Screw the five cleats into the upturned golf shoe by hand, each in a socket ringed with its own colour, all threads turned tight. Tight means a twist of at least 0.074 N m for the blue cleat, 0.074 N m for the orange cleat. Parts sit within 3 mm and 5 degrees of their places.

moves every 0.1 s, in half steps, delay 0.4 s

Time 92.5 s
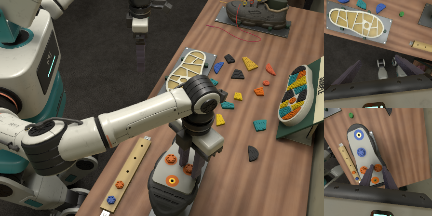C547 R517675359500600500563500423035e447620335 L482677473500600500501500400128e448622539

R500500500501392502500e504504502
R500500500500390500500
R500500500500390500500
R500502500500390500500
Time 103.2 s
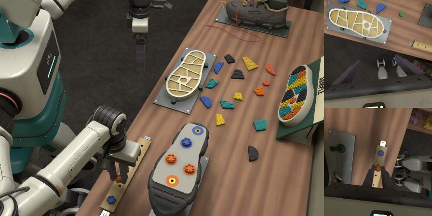C547 R469705370500600500404500528024e425642309 L482677473500600500501500400128e448622539

R555408471498408501500
R576430460500408500500
R594460454500410500500
R602486449499412498500e540494531
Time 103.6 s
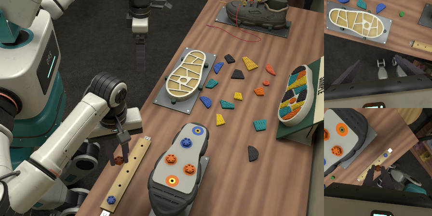C547 R471679369500600500406500465024e426634311 L482677473500600500501500400128e448622539

R601506450498410497500e538498531
R593516452498410497500e538502531
R567528464498426497500e524500520
R537536480498446497500e506500506
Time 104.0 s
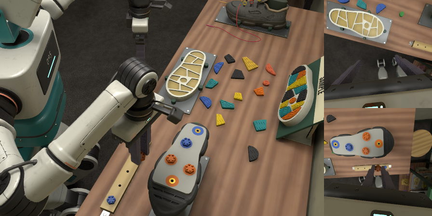C547 R489666360499600502450501413024e434631317 L482677473500600500501500400128e448622539

R515526491498470497500
hold
hold
hold
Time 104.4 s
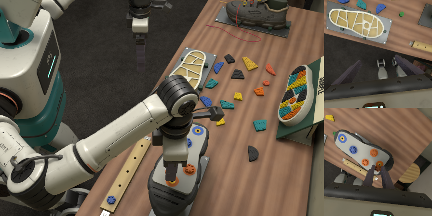C547 R504668352499600501503501400024e441630323 L482677473500600500501500400128e448622539

R500504500498500501500
R499508498
R499510498
R499510498
R500510500
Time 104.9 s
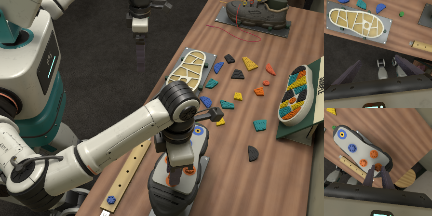C547 R506672351500600500517500401024e441631323 L482677473500600500501500400128e448622539

R500510500
R500510500
R502514499
R500500500
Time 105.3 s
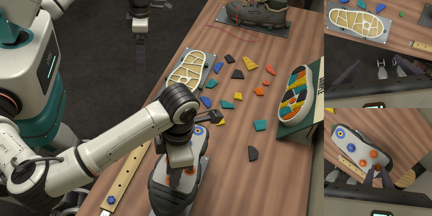C547 R506673351500600500517500401024e441631323 L482677473500600500501500400128e448622539

hold
hold
hold
hold
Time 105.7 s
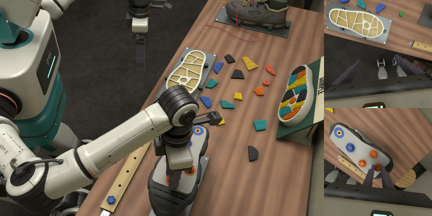C547 R506675351500600500517500401024e441632322 L482677473500600500501500400128e448622539

hold
R503502501500520500500
R503504501500544500500
R502504499499572498500
R502504499499598498500
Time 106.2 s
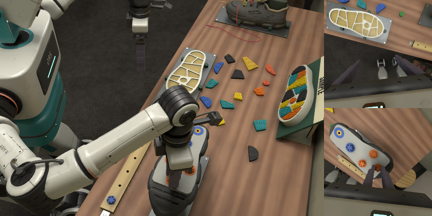C547 R506675351500600500517500401024e441632322 L482677473500600500501500400128e448622539

R502504499500610500500
R502504499500612500500e498492501
R502504499500612500500
R502504499500614500500
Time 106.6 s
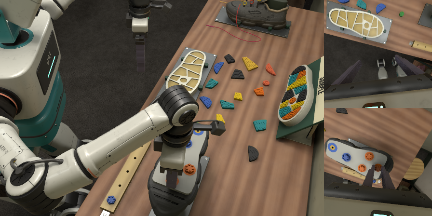C547 R506675351500600500485500401024e441632322 L482677473500600500501500400128e448622539

R502504499500614500500
R502504499500612500500e496490500
R502504499500612500500
R502504499500612500500
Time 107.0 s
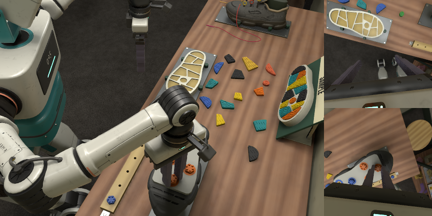C547 R506675351500600500411500454024e440631322 L482677473500600500501500400128e448622539

R502504499500612500500
R502504499500614500500
R502504499500614500500e497490502
R502504499500612500500
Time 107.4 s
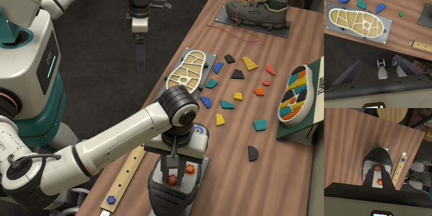C547 R506675351500600500407500537024e440629323 L482677473500600500501500400128e448622539

R502504499500612500500
R500504500500612500500
R500504500500612500500
R500504500500614500500e497488502
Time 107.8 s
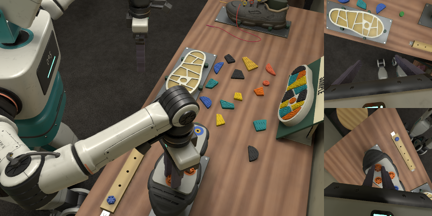C547 R506675351500600500467500594024e439628323 L482677473500600500501500400128e448622539

R500502500500614500500
R500502500500612500500
R500502500500610500500
R500502500500612500500
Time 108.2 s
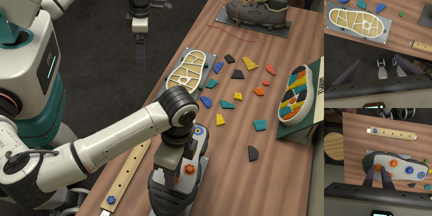C547 R506675351500600500540500592024e439627323 L482677473500600500501500400128e448622539

R501502502500612500500e498488504
R501502502500612500500
R500502500500610500500
R500502500500600500511
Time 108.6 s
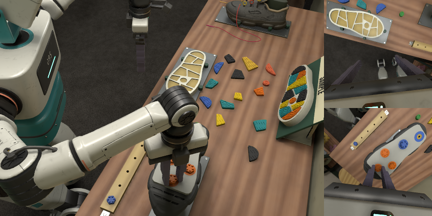C547 R506675351500600500598500519024e438625323 L482677473500600500501500400128e448622539

R502502499500562500500
R503502501500524500500
R503502501500504500500
R502502499500488500500
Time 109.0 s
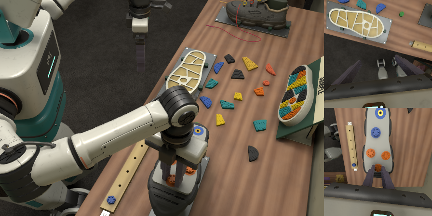C547 R506675351500600500585500448024e437622324 L482677473500600500501500400128e448622539

R500500500500450500500
R500498500500410500500e499502498
R500500500500390500500
R500500500500384500500
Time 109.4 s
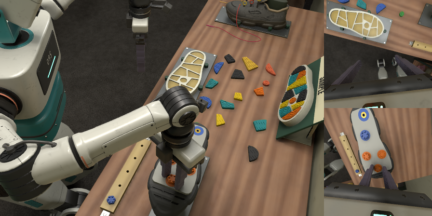C547 R506675351500600500568500427035e437622324 L482677473500600500501500400128e448622539

R499502498500382500500
R499500498500384500500
R500500500500384500500e502504499
R501500502500384500500
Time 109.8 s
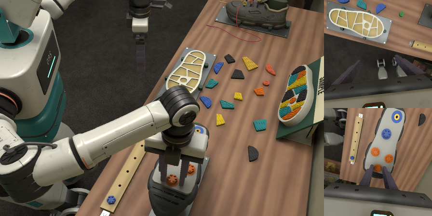C547 R506675351500600500599500486035e438623324 L482677473500600500501500400128e448622539

R500500500500384500500
R500500500500382500500
R500500500500382500500
R500500500500384500500
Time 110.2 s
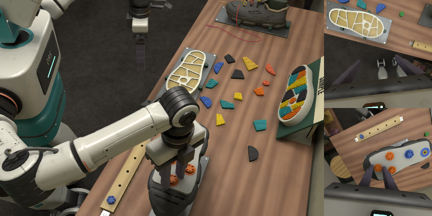C547 R506675351500600500580500560035e438625323 L482677473500600500501500400128e448622539

R500500500500384500500e500502500
R500500500500384500500
R500500500500384500500
R500500500501384502500
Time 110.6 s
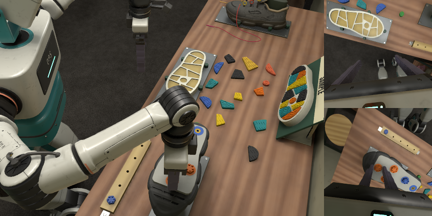C547 R506675351500600499492501600035e439627323 L482677473500600500501500400128e448622539

R500500500500384500500
R500500500500382500500e502502499
R500500500498382501500
R500500500498384501500
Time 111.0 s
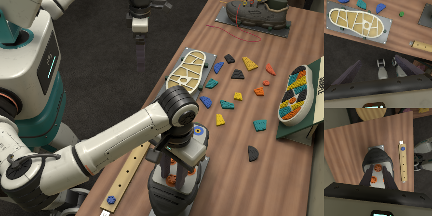C547 R506675351500600500425500566035e440629322 L482677473500600500501500400128e448622539

R500502500500384500500
R500500500501384502500
R500500500499384503500e502502503
R500500500500384500500
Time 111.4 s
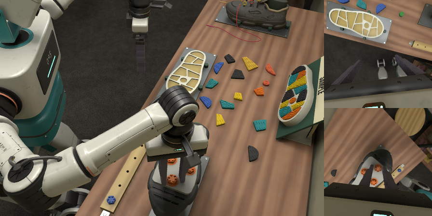C547 R506675351500600499404500472035e440630322 L482677473500600500501500400128e448622539

R500498500500384500500
R500500500500390500481
R500500500500432500500
R500500500500478500500
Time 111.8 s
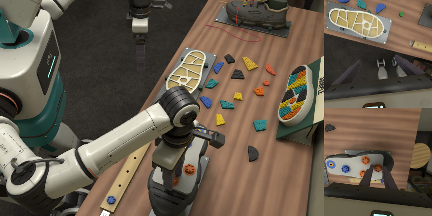C547 R506675351500600499461499408035e441632322 L482677473500600500501500400128e448622539

hold
R500500500500500500500
hold
hold
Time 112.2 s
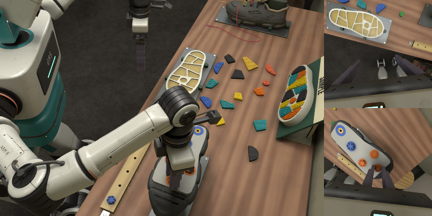C547 R506675351500600500524500403024e441633322 L482677473500600500501500400128e448622539

R500500500500550500500e498492501
R500500500500600500500
R500500500500616500500
R500500500500616500500
R500500500500616500500e496490500
R500500500500616500500
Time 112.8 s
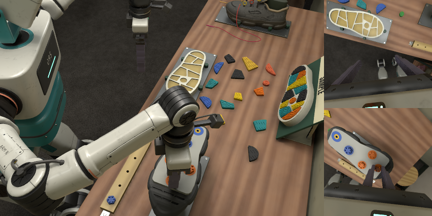C547 R506675351500600500498500400024e441632322 L482677473500600500501500400128e448622539

R500500500500616500500
R500500500499616498500
R500500500499616498500
R501500502500618500500e497490502
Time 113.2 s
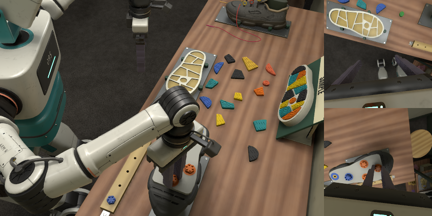C547 R506675351500600500421500439024e441631322 L482677473500600500501500400128e448622539

R501500502500618500500
R501500502499616498500
R503500501499616498500
R503500501499616498500e496490500
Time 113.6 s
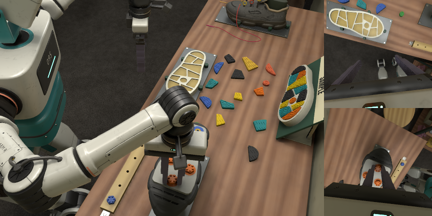C547 R506675351500600499401500511024e440630322 L482677473500600500501500400128e448622539

R503500501499616498500
R503500501499616498500
R502500499499618498500
R502500499499618498500e494488501
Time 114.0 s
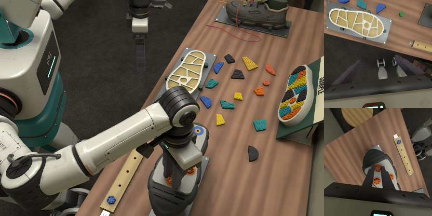C547 R506675351499600500456500590024e440629323 L482677473500600500501500400128e448622539

R502500499499616498500
R502500499498616501500
R502500499498616501500
R502500499497618499500
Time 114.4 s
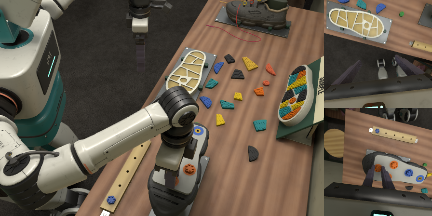C547 R506675351500600500532500595024e439627323 L482677473500600500501500400128e448622539

R502500499499618498500e495486503
R502500499500616500500
R502500499500614500500
R502500499500604500511
